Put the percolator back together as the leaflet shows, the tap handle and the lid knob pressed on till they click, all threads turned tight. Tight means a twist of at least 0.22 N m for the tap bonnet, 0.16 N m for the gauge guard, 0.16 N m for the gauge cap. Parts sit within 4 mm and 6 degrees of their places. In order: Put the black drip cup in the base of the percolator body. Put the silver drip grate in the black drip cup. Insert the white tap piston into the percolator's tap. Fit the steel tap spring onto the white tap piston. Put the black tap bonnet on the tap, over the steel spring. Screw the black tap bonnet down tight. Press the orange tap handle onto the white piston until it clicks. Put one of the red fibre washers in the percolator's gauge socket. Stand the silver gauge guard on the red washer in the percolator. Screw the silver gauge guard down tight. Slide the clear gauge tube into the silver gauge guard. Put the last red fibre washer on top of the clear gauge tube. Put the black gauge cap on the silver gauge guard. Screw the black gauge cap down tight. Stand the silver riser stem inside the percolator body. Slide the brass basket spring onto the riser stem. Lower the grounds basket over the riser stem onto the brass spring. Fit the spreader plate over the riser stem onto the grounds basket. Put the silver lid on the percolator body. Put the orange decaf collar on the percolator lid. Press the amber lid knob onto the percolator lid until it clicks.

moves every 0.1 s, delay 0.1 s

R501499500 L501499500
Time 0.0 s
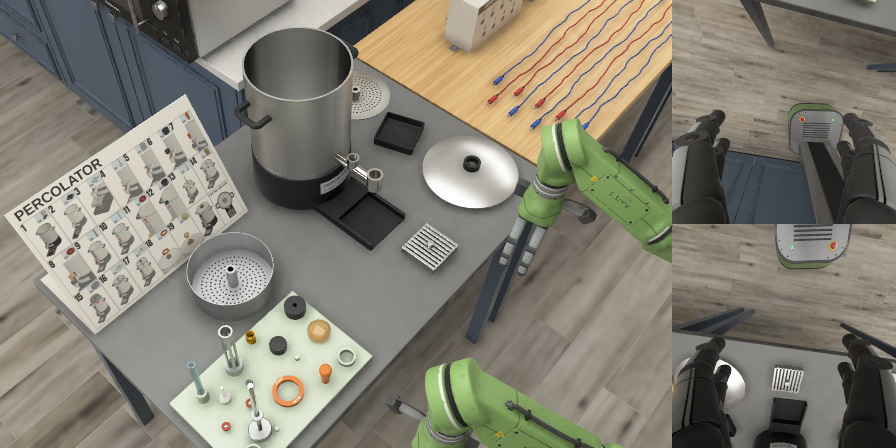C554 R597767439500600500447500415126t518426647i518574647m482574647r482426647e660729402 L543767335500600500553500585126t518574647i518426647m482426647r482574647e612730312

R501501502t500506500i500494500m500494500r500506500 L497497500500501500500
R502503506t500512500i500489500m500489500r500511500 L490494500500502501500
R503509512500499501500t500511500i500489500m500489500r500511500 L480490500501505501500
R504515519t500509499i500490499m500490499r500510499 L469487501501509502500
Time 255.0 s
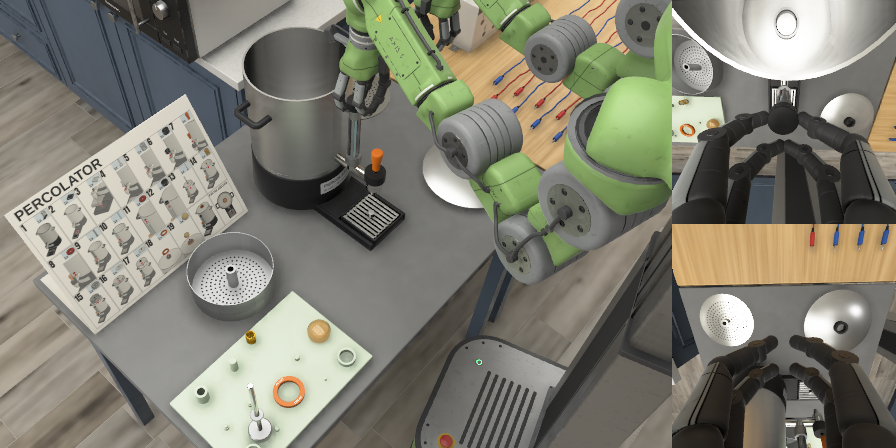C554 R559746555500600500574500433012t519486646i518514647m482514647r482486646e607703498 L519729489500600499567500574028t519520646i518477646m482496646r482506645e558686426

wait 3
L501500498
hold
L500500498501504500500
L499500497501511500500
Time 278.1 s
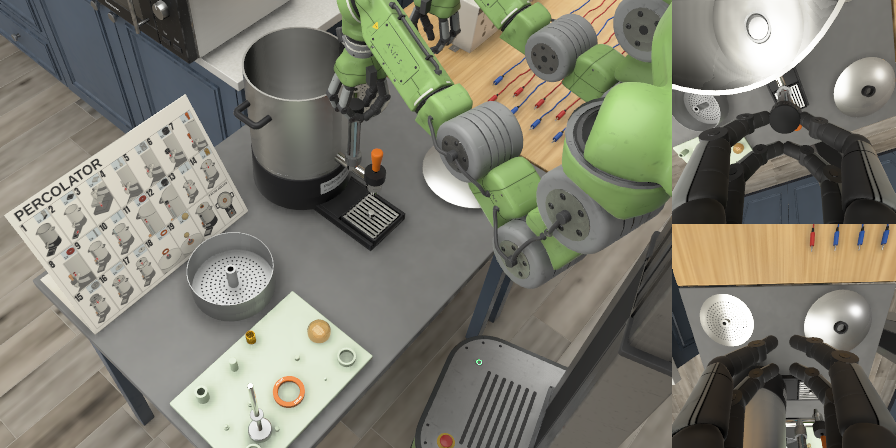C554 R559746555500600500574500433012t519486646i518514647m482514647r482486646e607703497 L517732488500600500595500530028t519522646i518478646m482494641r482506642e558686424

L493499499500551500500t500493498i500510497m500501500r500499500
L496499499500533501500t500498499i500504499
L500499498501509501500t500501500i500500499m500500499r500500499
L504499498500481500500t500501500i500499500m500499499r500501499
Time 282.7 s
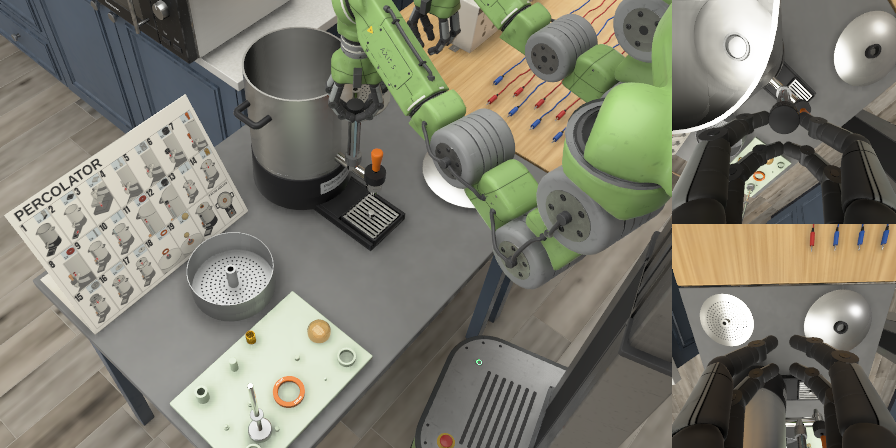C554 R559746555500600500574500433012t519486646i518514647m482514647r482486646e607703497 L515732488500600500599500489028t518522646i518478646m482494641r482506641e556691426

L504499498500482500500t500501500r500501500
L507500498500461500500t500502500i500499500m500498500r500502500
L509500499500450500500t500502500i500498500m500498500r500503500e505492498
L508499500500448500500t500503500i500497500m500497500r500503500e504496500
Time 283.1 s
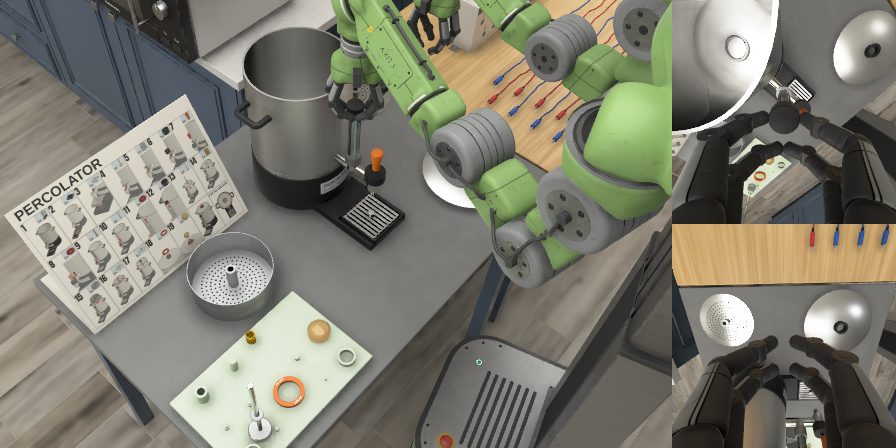C554 R559746555500600500574500433012t519486646i518514647m482514647r482486646e607703497 L516732488500600500600500505032t518524646i518476646m482492641r482507641e557690425

L508499502500448500500t500501500e503498501
L507499503500452500500t500497500i500502500m500489505r500511505e502498503
L504500502500469500500t500495500i500504500
Lm500492504r500509504
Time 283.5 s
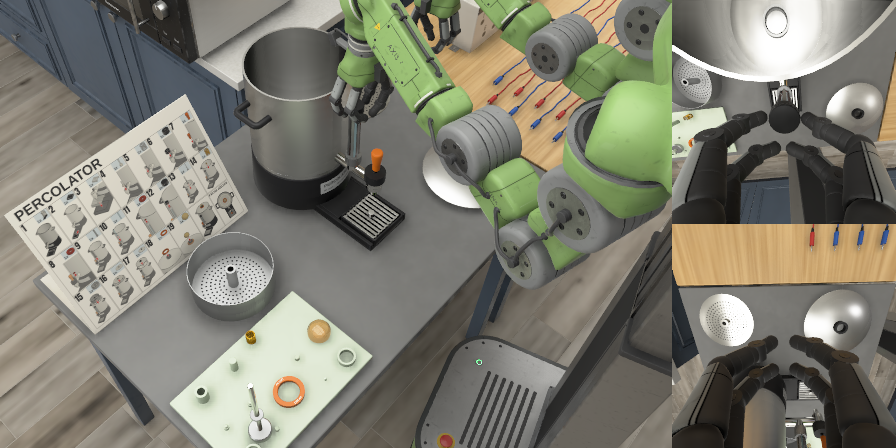C554 R559746555500600500574500433012t519486646i518514647m482514647r482486646e607703497 L519732489500600500572500570036t518525646i518474646m482487642r482512642e559688425

Lt501500500i500501500r500503502
L500499497500503500500t500494498i500509498m500508498r500492498
L498499496500520500500t500487496i500518494m500518494r500482494
L496499495500539500500t500482493i500524491m500523490r500477490
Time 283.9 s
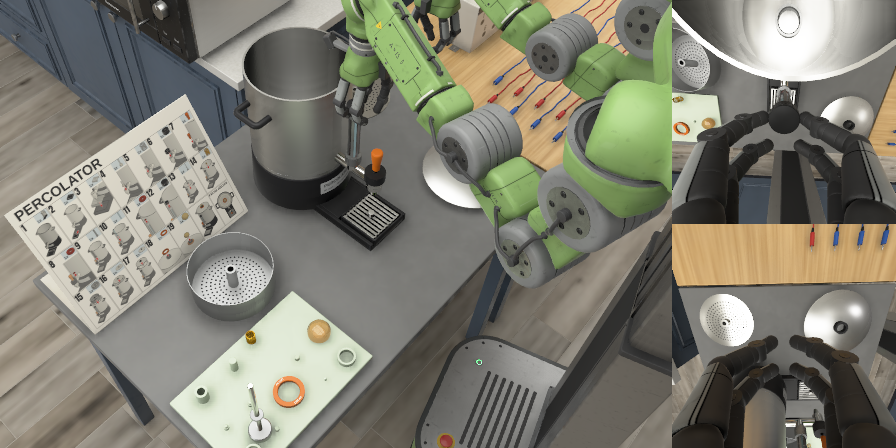C554 R559746555500600500574500433012t519486646i518514647m482514647r482486646e607703497 L519732489500600500565500576031t519523646i518476646m482481646r482519646e559688425

L494499494500550500500t500484494i500522492m500515493r500485493
L493499495501552500500t500486495i500519493m500506498r500494498
L493499497501552500500t500490497i500514496m500501501r500499501
L493499498500548500500t500493498i500509498m500500501r500500501e495503504
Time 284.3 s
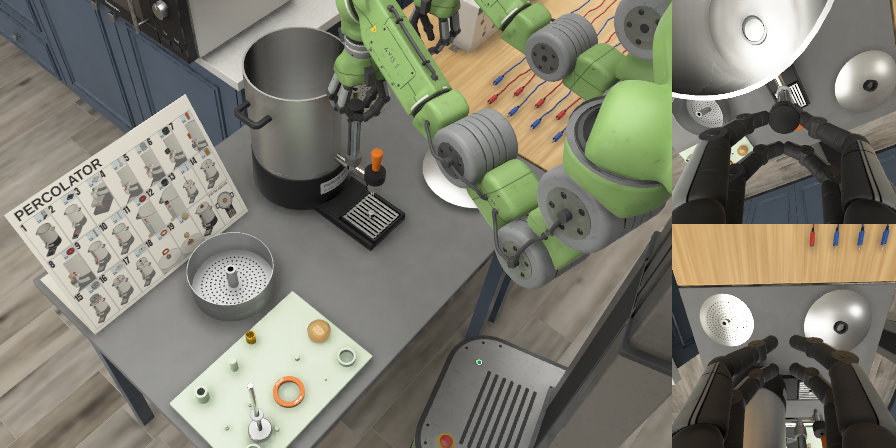C554 R559746555500600500574500433012t519486646i518514647m482514647r482486646e607703497 L517732488500600500597500524028t519522646i518478646m482494641r482506641e557691425

L496499499500531500500t500498499i500503499m500500499r500499499e496500504
L499499499500509500500t500500499i500500499r500499499e499499502
L503499498500482501500t500501500i500499500m500500499r500500499
L507499498500461501500t500501500i500499500m500499500r500502500
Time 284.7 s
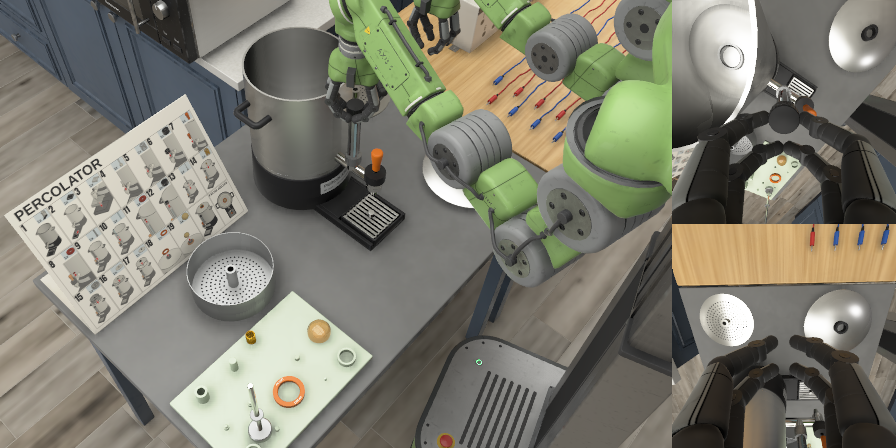C554 R559746555500600500574500433012t519486646i518514647m482514647r482486646e607703497 L515732488500600500598500480031t519523646i518477646m482493642r482507642e556692426

L509500499501450500500t500501500i500498500m500498500r500503500
L509500500501448500500t500503500i500496500m500496500r500504500e504495499
L508499502500448500500m500497500e502498502
L506499503500452500500t500497500i500502500m500489504r500511504e501499504
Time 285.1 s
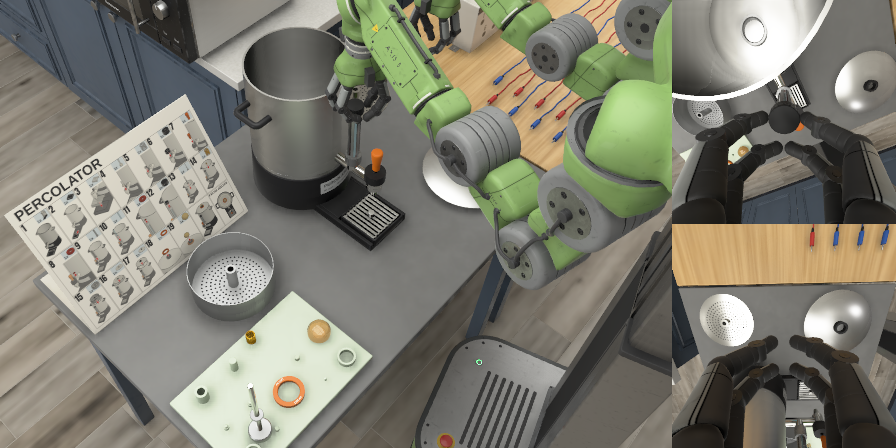C554 R559746555500600500574500433012t519486646i518514647m482514647r482486646e607703497 L517732488500600500591500541035t519525646i518474646m482491642r482509642e558689425

L504499502500469500500i500504500
Lt500496500
Lt500501500i500504500
L500499497500503500500t500497499i500505499m500504499r500495499
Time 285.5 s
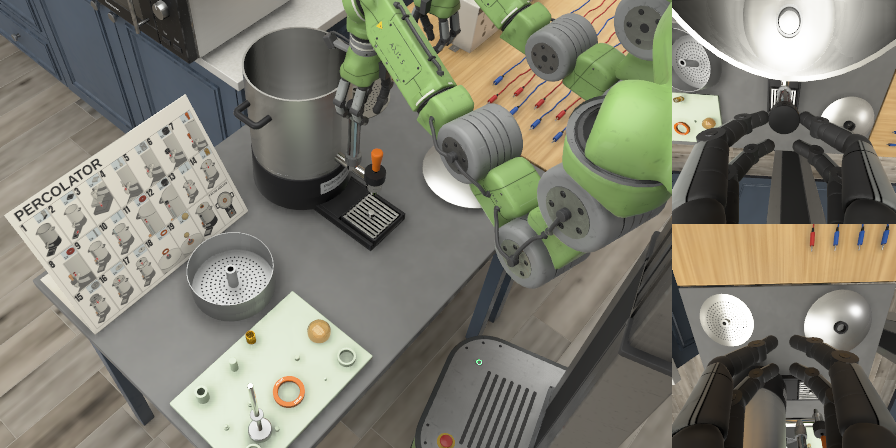C554 R559746555500600500574500433012t519486646i518514647m482514647r482486646e607703497 L519732489500600500564500577032t519523646i518476646m482481646r482519646e559688425

L498499496500520500500t500490497i500514496m500514496r500486496
L496499495501539500500t500483494i500522492m500522491r500478491
Re499499501 L494499494501550500500t500483494i500523491m500519492r500481492e494512502
L493499495500552500500i500522492m500510496r500489496e494507502
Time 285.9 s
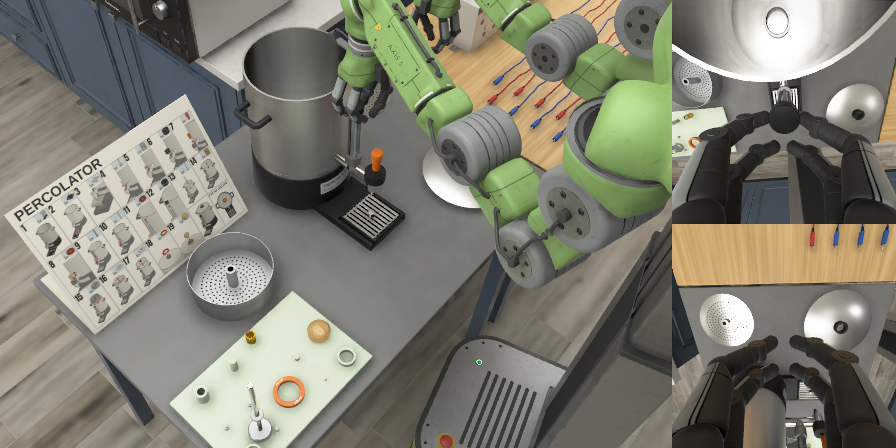C554 R559746555500600500574500433012t519486646i518514647m482514647r482486646e607703497 L518732488500600500582500557028t519522646i518478646m482493642r482507642e558689425

L492499497500552500500t500487496i500517494m500504499r500496499e494501502
L493499498500548500500t500492498i500511497m500501500r500499500
L496499499500531500500t500497499i500504499
L499499499500509500500t500500499i500499500m500500499r500500499
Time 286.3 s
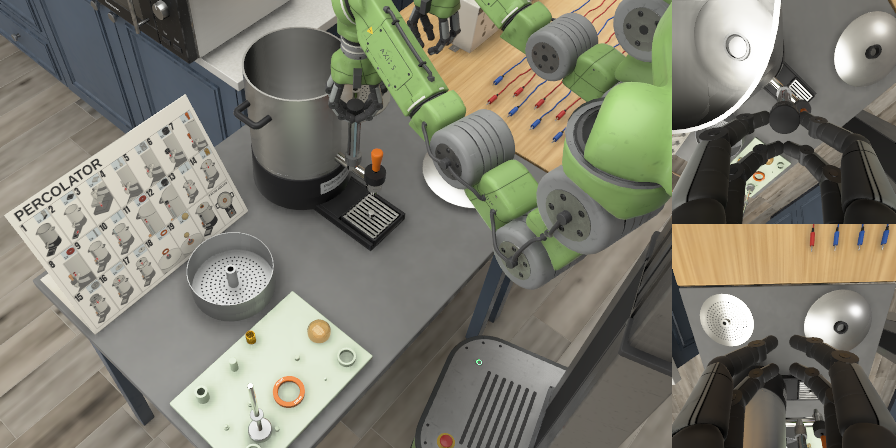C554 R559746555500600500574500433012t519486646i518514647m482514647r482486646e607702497 L515732488500600500599500490028t519522646i518478646m482493642r482506642e556691426

L504499498500482500500t500501500i500499500m500499499r500501499
L507499498500461500500t500501500i500498500r500502500
L509499499500450500500t500502500i500498500m500498500r500502500e505492496
Re498504502 L508500500500448500500t500504499i500496499m500496500r500504500e504497500
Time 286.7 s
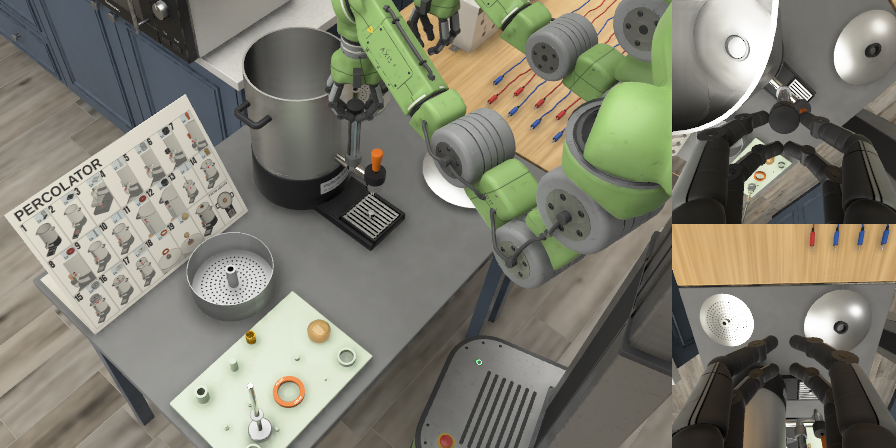C554 R559746555500600500574500433012t519486646i518514647m482514647r482486646e607702497 L516732488500600500600500505033t519524646i518476646m482492641r482508642e557690425

L508500502500449500500t500503500i500498500m500493502r500506501e503497501
L507499503500452500500t500501500i500499500m500487503r500513503e502498503
L504498502500469500500t500499501m500487504r500513504e501498502
L502500499500487500500m500490503r500511503e500501502
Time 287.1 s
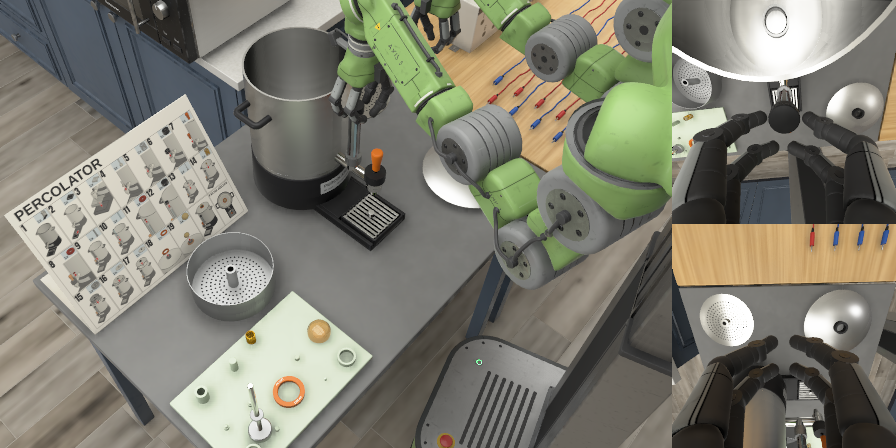C554 R559746555500600500574500433012t519486646i518514647m482514647r482486646e607703497 L519732489500600500572500569039t519527646i518473646m482485643r482514643e559688425

Lm500494502
Lr500504501
Lt499497500i500502501m500501501r500498501
Lt499495500i500504501m500504501r500496501
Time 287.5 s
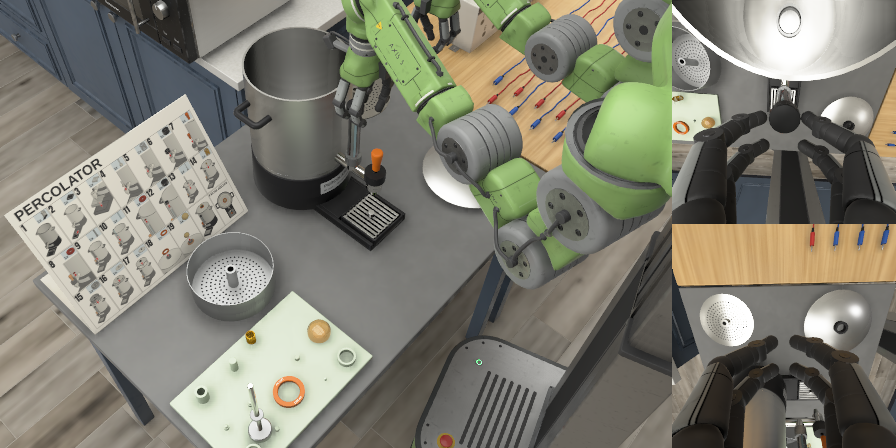C554 R559746555500600500574500433012t519486646i518514647m482514647r482486646e607703497 L519732489500600500564500577037t519526647i518473646m482475646r482525646e559688425

Lt500495500i500505500m500504500r500495500
Lt500498499i500503499m500502499r500498499
L500500498500504500500t500493498i500510497m500509497r500491497
L497500496500525500500t500487495i500518493m500517493r500483493
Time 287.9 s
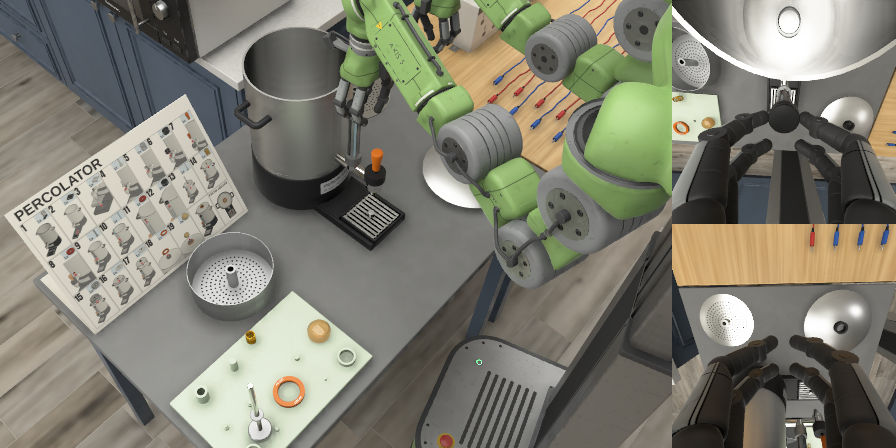C554 R559746555500600500574500433012t519486646i518514647m482514647r482486646e607703497 L519732489500600500564500577031t518523647i518476647m482479646r482521646e559688425

L494499494500548500500t500483493i500524490m500521491r500479491
L492499494501561500500t500484494i500523491m500514494r500486494
L491499496501559500500t500487496i500518494m500505498r500494498
L494499497500539500500t500496499i500506499m500499501r500501501
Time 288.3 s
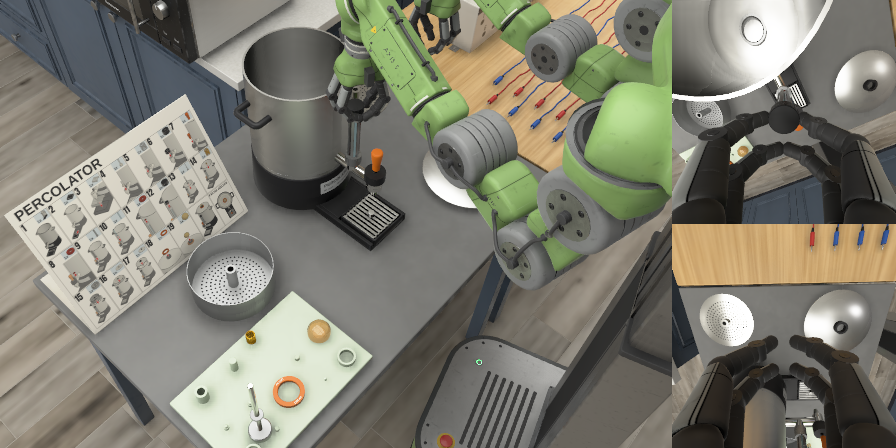C554 R559746555500600500574500433012t519486646i518514647m482514647r482486646e607703497 L517733488500600500598500522028t518522646i518478646m482494640r482506641e557691425

L499499498500512501500t500501500i500499500m500496501r500504501
L504499499500478501500t500501500i500498500m500496501r500505501
L508499500500452500500t500502500i500498500m500496501r500505501
L510499502500439500500t500502500i500498500m500496501r500504501e504487499
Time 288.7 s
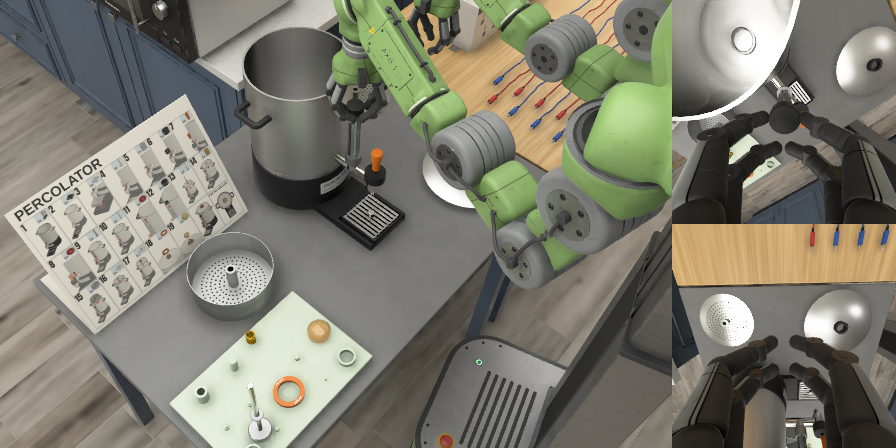C554 R559746555500600500574500433012t519486646i518514647m482514647r482486646e607703497 L516732488500600500598500520032t518524647i518476646m482490642r482510642e557692425

L509499503500440500500t500499500i500502501m500490505r500510505e503493501
L505500502500461500500t500496499i500504499m500495503r500504503e501497502
L502500500t500489497i500514496m500507499r500493499e500499501
Lt500498499i500503499m500500501r500499500e500500500
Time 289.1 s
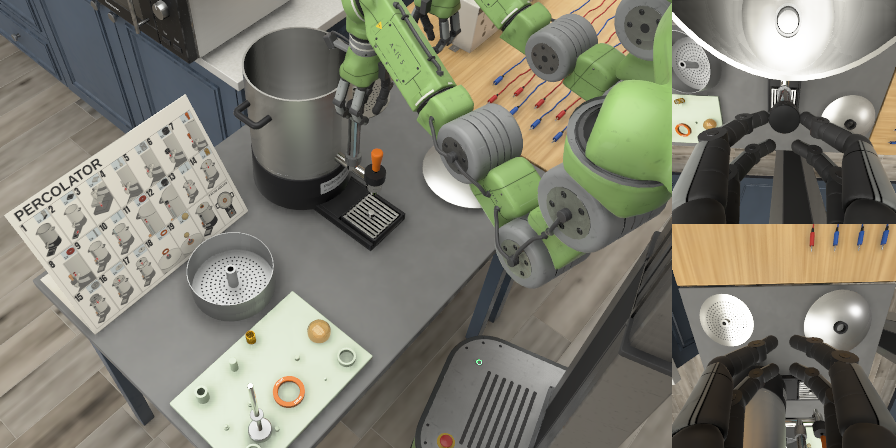C554 R559746555500600500574500433012t519486646i518514647m482514647r482486646e607703497 L519732489500600500564500577031t518524646i518477646m482483645r482517646e559688425

L500499498501504500500t500493498i500512497m500507498r500493498
L497499495501525500500t500487495i500520493m500513494r500487494
L494499494500548500500t500485495i500522492m500515493r500485493
L492499494500561500500t500486496i500520494m500509497r500491497
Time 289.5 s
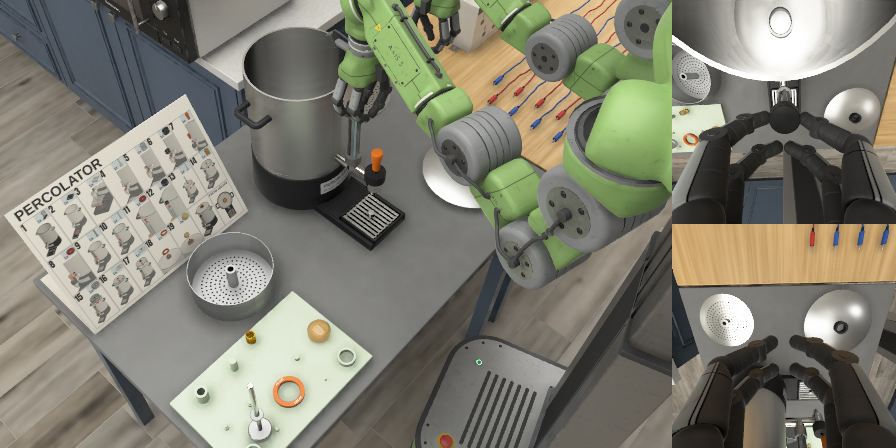C554 R559746555500600500574500433012t519486646i518514647m482514647r482486646e607703497 L518732488500600500579500561029t518523646i518478646m482494642r482506642e559689425

L492499496500559500500t500490497i500513496m500504499r500496499
L495499498500538500500t500497499i500505499m500501500r500499500
L499499498500511500500t500501500i500500499m500500499r500500499
L504499499500478500500t500501500i500499500m500499500r500501500
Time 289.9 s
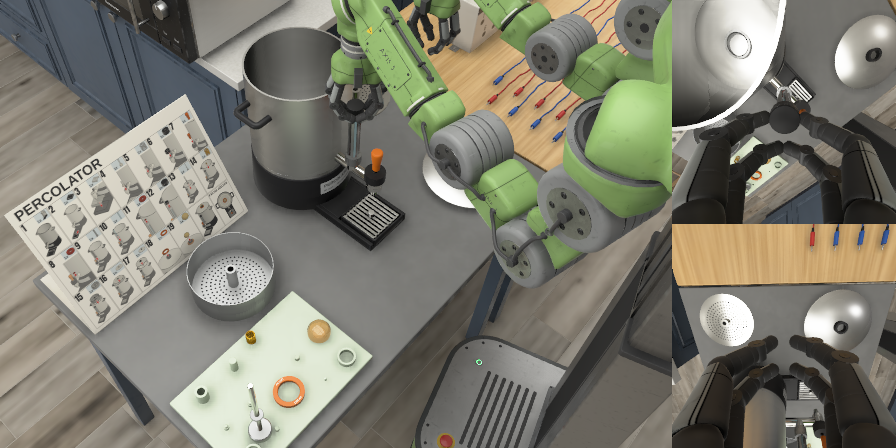C554 R559746555500600500574500433012t519486646i518514647m482514647r482486646e607703497 L515732488500600500600500499030t519523646i518477646m482493643r482507643e556692426

L508499500500452500500t500502500i500498500m500498500r500502500
L510499502500439501500t500502500i500498500m500497500r500503500e505492499
L509500503500441501500t500500501i500502500m500487504r500513504e504497501
L506500502500462500500t500496499i500505499m500493503r500508503
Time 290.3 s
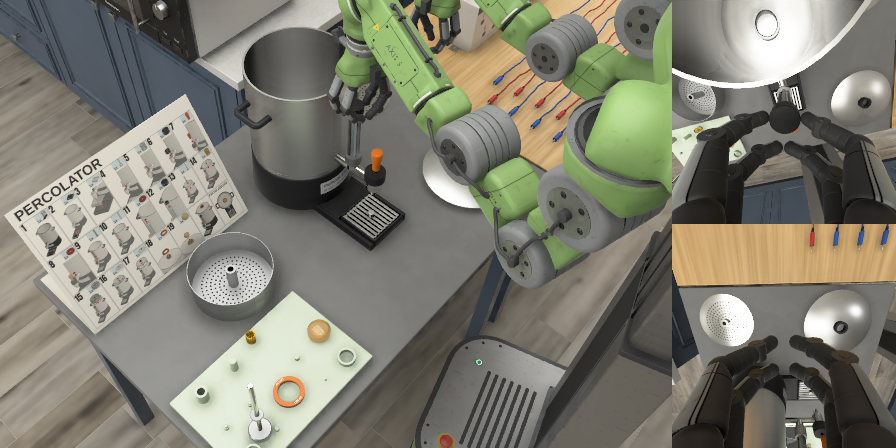C554 R559746555500600500574500433012t519486646i518514647m482514647r482486646e607703497 L518732489500600500580500560035t519526647i518475646m482490643r482509643e558688425

L502499500501485500500t500490497i500514496m500509498r500492498
Lt500485495i500522492m500522492r500478492
L500499498500504500500t500484494i500524490m500522490r500477490
L498499496500525500500t500486496i500521493m500512495r500487495
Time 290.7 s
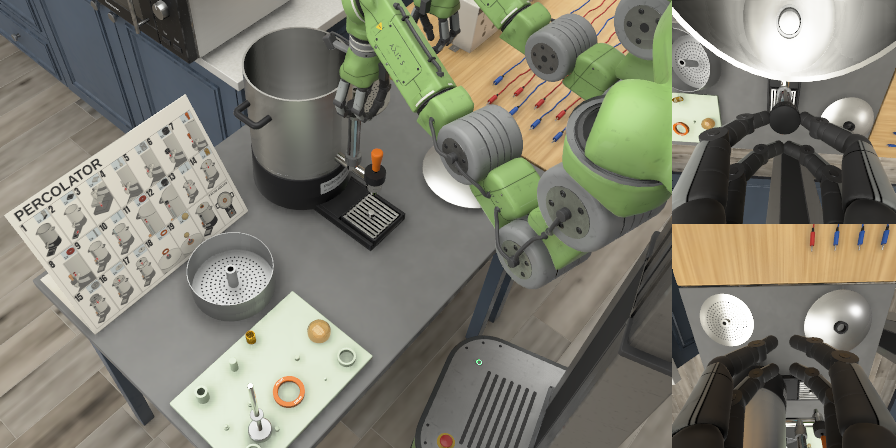C554 R559746555500600500574500433012t519486646i518514647m482514647r482486646e607703497 L519733489500600500564500577028t519523646i518478646m482494642r482506642e559688425

L495499494500548500500t500490497i500515495m500507498r500493498
L492499494500561500500t500493498i500511497m500503500r500497500
L492499496500559500500t500496499i500507498m500501500r500499500
L495499497500539500500t500498499i500503499m500501499r500499499
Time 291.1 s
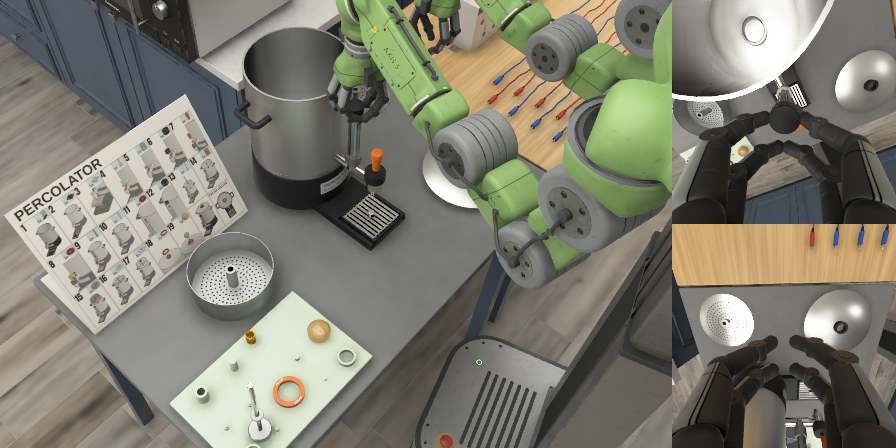C554 R559746555500600500574500433012t519486646i518514647m482514647r482486646e607703497 L516733488500600500598500521029t519523646i518478646m482494644r482506644e558690425

L499499498500511500500t500500499i500500499m500500499r500500499
L504499499500478500500t500501500i500499500m500500499r500500499
L508499500500452500500t500501500i500499500m500499499r500501499
L510499501500439500500t500502500i500498500m500498500r500502500e505492499
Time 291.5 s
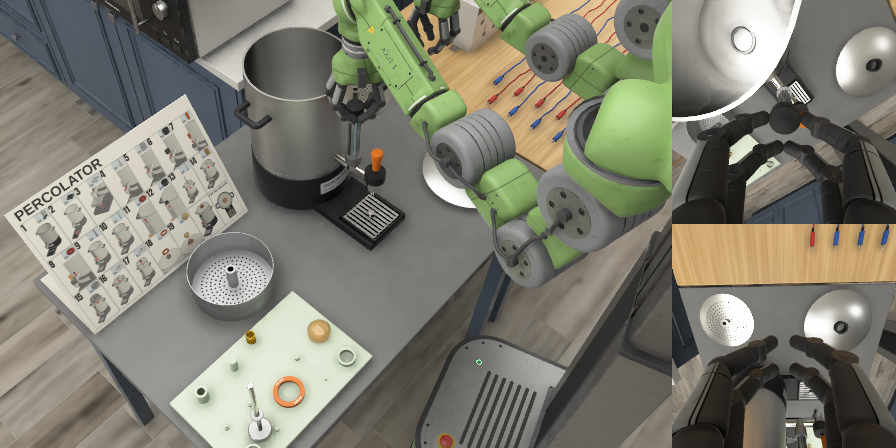C554 R559746555500600500574500433012t519486646i518514647m482514647r482486646e607703497 L516733488500600500598500520032t519524646i518476646m482493643r482507643e557691426

L509499503500441500500t499500500i500501500m500495503r500505503e503496501
L505499502500462500500t500494499i500509498m500496501r500504501
L502499500500485500500t500487497i500518495m500506497r500494497
Lt500484494i500523491m500521490r500479490
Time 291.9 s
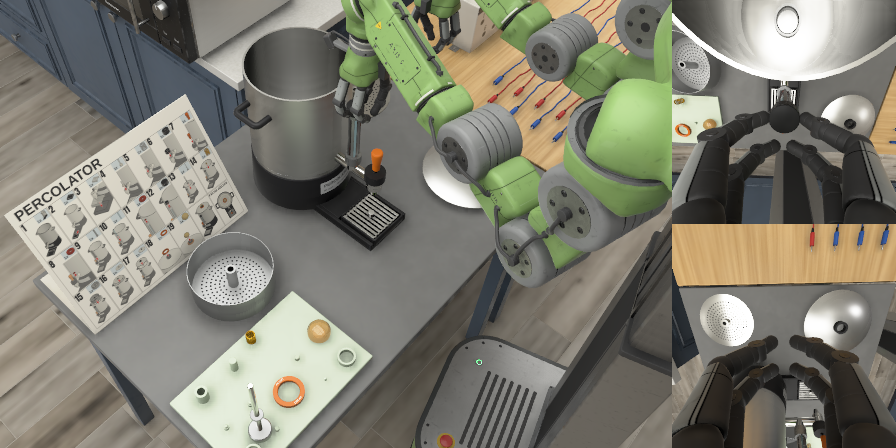C554 R559746555500600500574500433012t519486646i518514647m482514647r482486646e607703497 L519732489500600500564500577030t518523646i518477646m482489645r482511645e559688425

L500500498500504501500t500487496i500519494m500516494r500484494
L498500496501525501500t500491497i500515495m500508498r500492498
L495499494500548500500t500494498i500511497m500504499r500496499
L492500494500561500500t500496499i500508498m500502500r500499500
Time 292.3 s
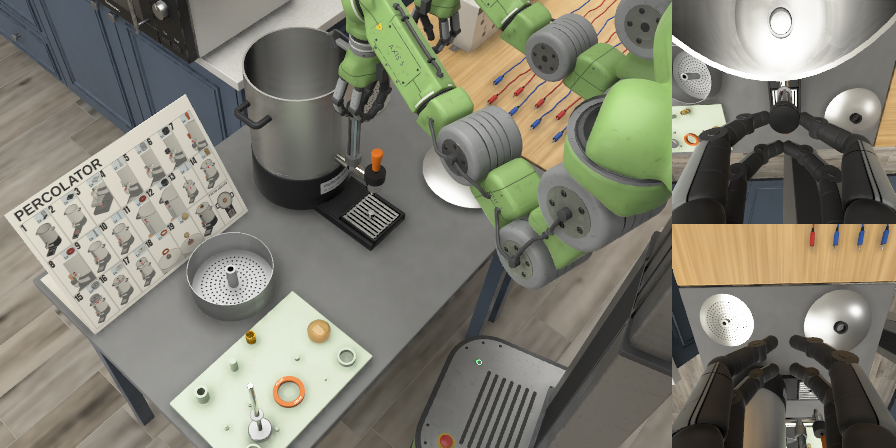C554 R559746555500600500574500433012t519486646i518514647m482514647r482486646e607703497 L518732489499600500579500561028t518522646i518478646m482494644r482506643e559689425

L491500496500560500500t500498500i500505499m500501500r500499500
L495500497500539500500t500499500i500502500m500501500r500499500
L499499498500511500500t500499500i500499500m500500499r500500499
L505499499500477500500t500500499m500499499r500501499
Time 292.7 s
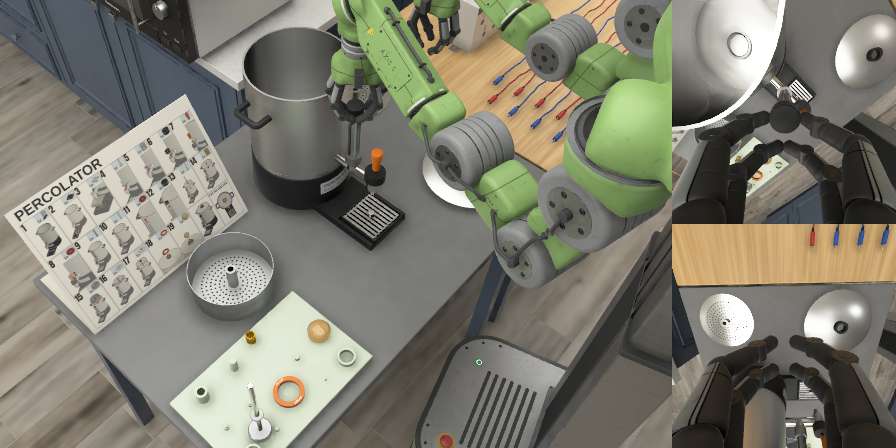C554 R559746555500600500574500433012t519486646i518514647m482514647r482486646e607703497 L515733488500600500600500499031t519524646i518477646m482493644r482507644e557692426

L508499500500452500500t500501499i500499499m500498499
L509499502500439500500t500502500i500498500m500498500r500502500e504491501
Re499501501 L508499503500441500500t500505500i500495500m500493501r500507501e503495502
L505500502500462500500t500505500m500485502r500515502
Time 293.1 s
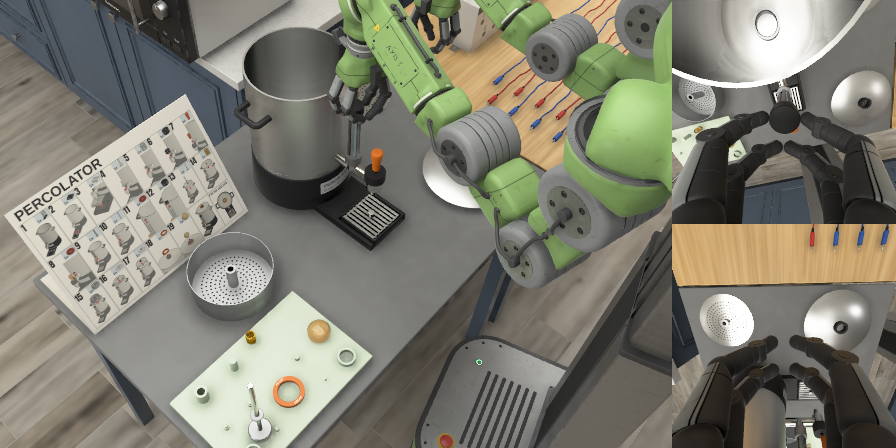C554 R559746555500600500574500433012t519486646i518514647m482514647r482486646e607703497 L518733489500600500580500560035t519525646i518475646m482491644r482509644e558689425

L502499500500484500500t500502500i500498500m500485502r500515502
Lt500499501i500501501m500489502r500512502
Lt500497500i500502500m500494501
Lt500499500i500502500m500502501r500498501
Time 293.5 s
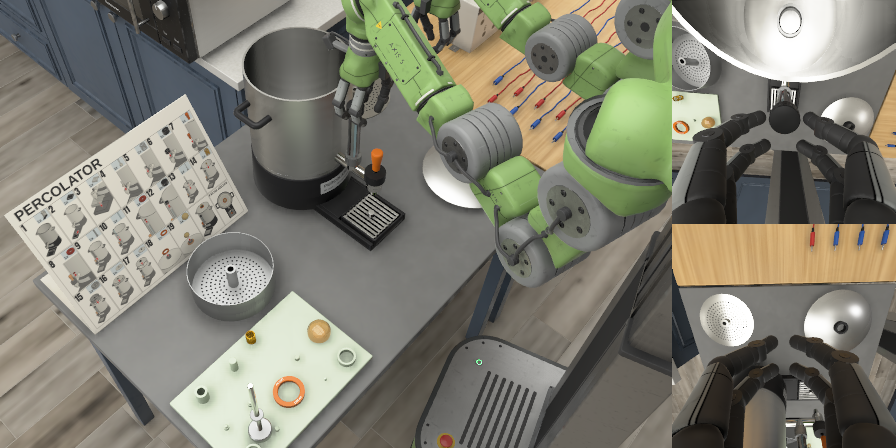C554 R559746555500600500574500433012t519486646i518514647m482514647r482486646e607703497 L519733489500600499563500577040t519528646i518472647m482476646r482524646e559688425

Lt500495500i500505500m500504500
Lm500504500r500496500
Lt500496500i500505500
L500499498501504500500i500504499m500504499r500495499
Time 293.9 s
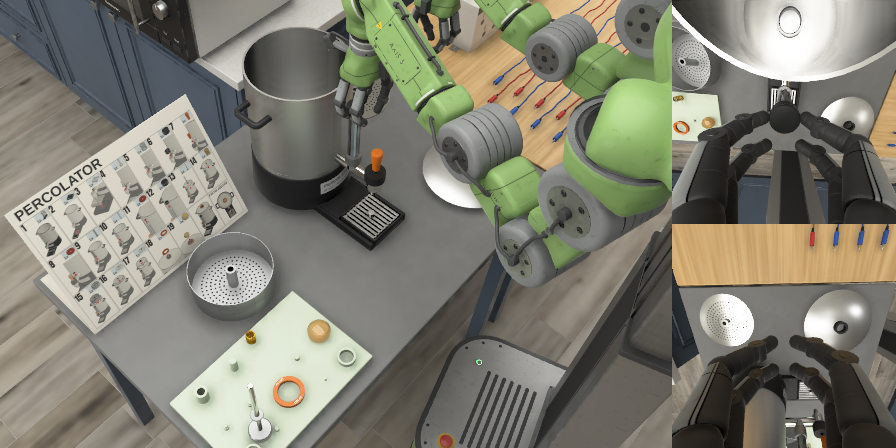C554 R559746555500600500574500433012t519486646i518514647m482514647r482486646e607703497 L519732489500600500563500577032t519524647i518476647m482479646r482521647e559688425

L498499496501520500500t500491497i500513495m500513495r500486495
L496499494500539500500t500485494i500522491m500521491r500478491
L494500494500549500500t500483493i500524490m500520491r500480491
L494499495500551500500t499482494i500524491m500513495
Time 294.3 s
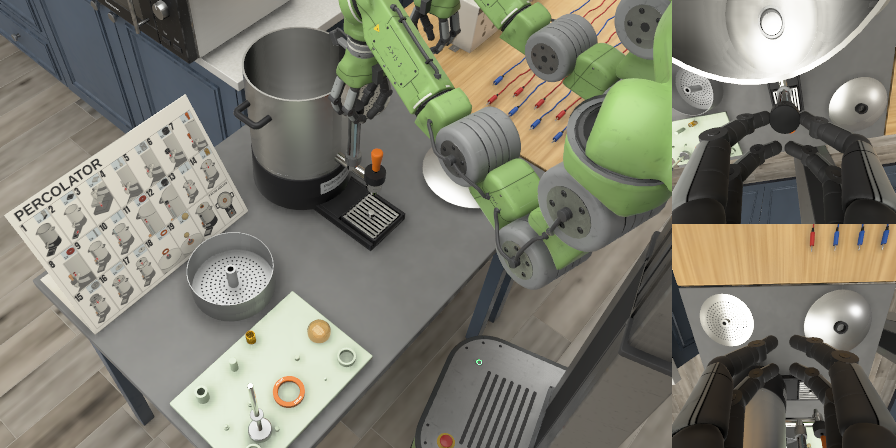C554 R559746555500600500574500433012t519486646i518514647m482514647r482486646e607703497 L518733488500600500587500550028t519522646i518478646m482493641r482506641e558689425

L493499497500551500500t499484495i500522492m500508498r500492497
L493499498500548500500t499489497i500516495m500505499r500495499e495504504
L496499498500532500500t500496499i500506498m500502499r500498499e497501503
L499500496500509500500t500501500i500500499m500500499r500500499e499499500
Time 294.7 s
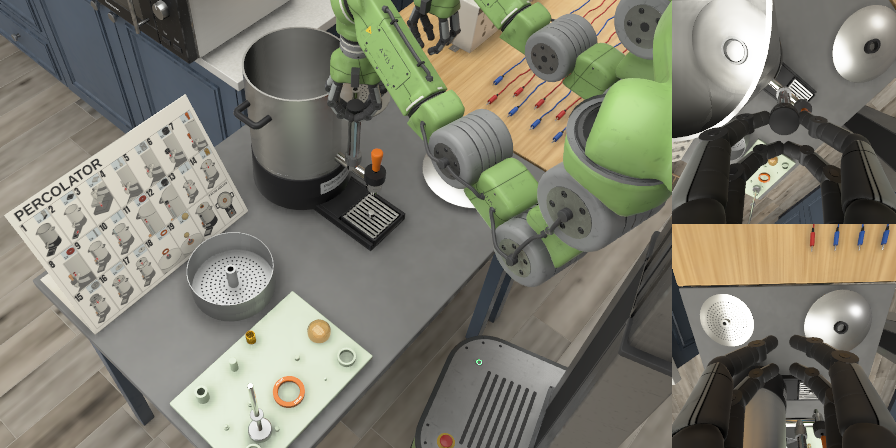C554 R559746555500600500574500433012t519486646i518514647m482514647r482486646e607703497 L515733488500600500599500485028t520522646i518478646m482494642r482506642e556692426

L504500497500483500500t500501499i500499500m500499499r500501499
L507500498500462500500t500502499i500499500m500498499r500501499
L509500499500451500500t500502500i500498500m500497500r500502500
L508499501500449501500t500503500i500498500m500497500r500503500e504496500
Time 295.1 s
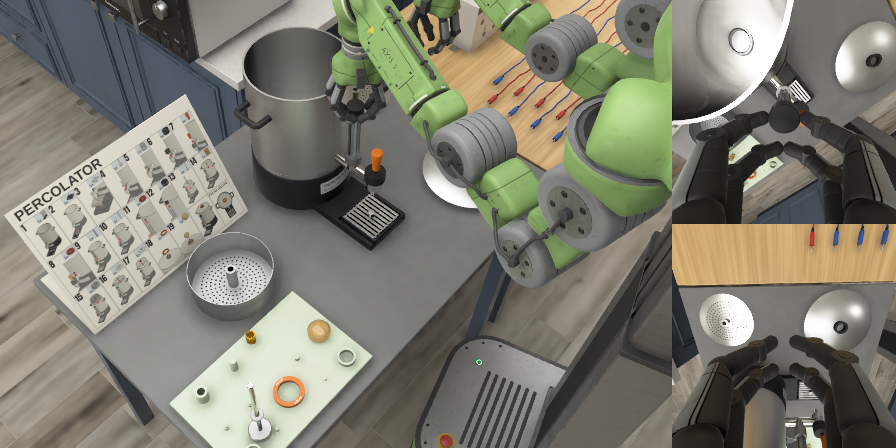C554 R559746555500600500574500433012t519486646i518514647m482514647r482486646e607703497 L516733487500600500599500516033t520525646i518476646m482492641r482508641e557690425

L508499503500449501500t500502500e502501502
L507499503500453500500t499498501i500501501m500489506r500512506e501502503
L504498502501470500500i500503501e500499502
L501499499500488500500t499496501i500504501m500492504r500508504
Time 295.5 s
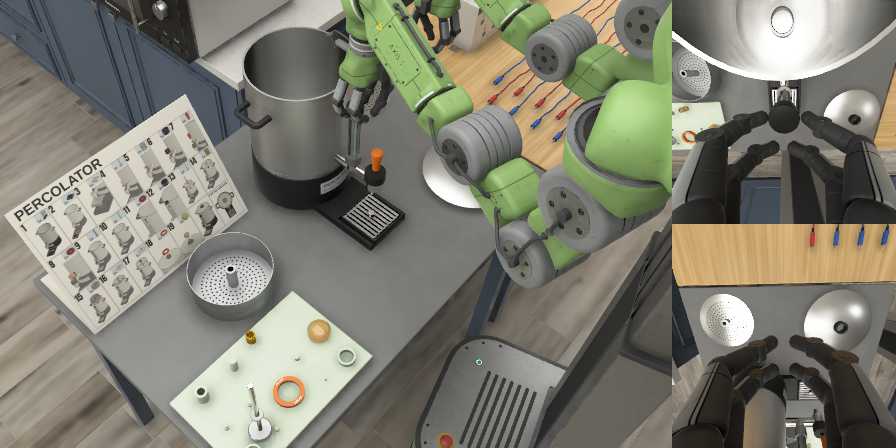C554 R559746555500600500574500433012t519486646i518514647m482514647r482486646e607703497 L519733489500600500567500574035t519525646i518475646m482485644r482515645e559689425

L500499498500498500500t499498499i500502499m500501500r500499500
L500499498500504500500t500492497i500511496m500511496r500488496
L498500496500521500500t500486495i500519493m500520492r500480492
L496499494500538500500t500484494i500522492m500520491r500480491
